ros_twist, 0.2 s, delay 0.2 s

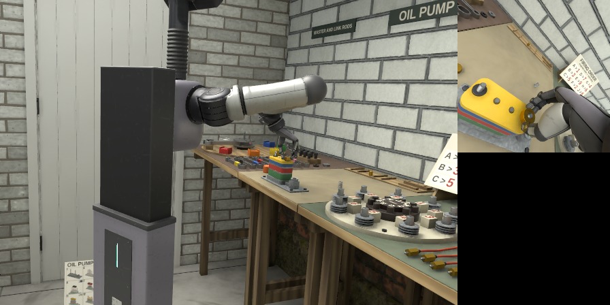R 466 -183 963, -1 1 -100, 69 -73 -1, 20, tips 9 23 104, 21 55 105, 6 57 105, -8 34 49. Base. Camera -834 -907 1203, 78 60 -16, 62 -78 6

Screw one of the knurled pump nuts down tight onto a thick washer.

twist: {linear: {x: 0.002, y: -0.001, z: 0.000}, angular: {x: 0.00, y: 0.01, z: -0.31}}
gripper: {position: 0.005}
thumb: {thumb_x: 0.000, thumb_y: 0.000, thumb_z: 0.000}
index: {index_x: 0.000, index_y: 0.000, index_z: 0.000}
middle: {middle_x: 0.000, middle_y: 0.000, middle_z: 0.000}
ring: {ring_x: 0.000, ring_y: 0.000, ring_z: 0.000}
cmd_vel: {linear: {x: 0.000, y: 0.000}, angular: {z: 0.00}}
